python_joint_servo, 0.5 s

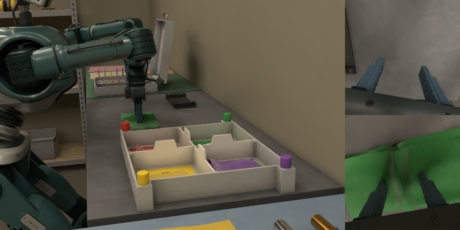R joints 98 -1 -106 92 98 -74 91, 369 87 13, 0 0 -100, 1 -100 0, 54. L joints 108 74 -97 113 99 -98 -61, 391 348 126, -1 -1 -100, -99 17 1, 60. Torso joints 306. Base. Camera 232 -1376 401, 17 95 -25, 98 -19 -4
right.servo_j([1.718, -0.021, -1.843, 1.614, 1.713, -1.290, 1.589])
right.gripper.move(0.054)
left.servo_j([1.882, 1.291, -1.690, 1.966, 1.731, -1.707, -1.056])
left.gripper.move(0.060)
torso.move(0.306)
base.move(0.000, 0.000, 0.000)

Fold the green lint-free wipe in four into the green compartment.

right.servo_j([1.707, -0.014, -1.849, 1.624, 1.697, -1.269, 1.595])
right.gripper.move(0.045)
left.servo_j([1.882, 1.289, -1.690, 1.963, 1.732, -1.708, -1.058])
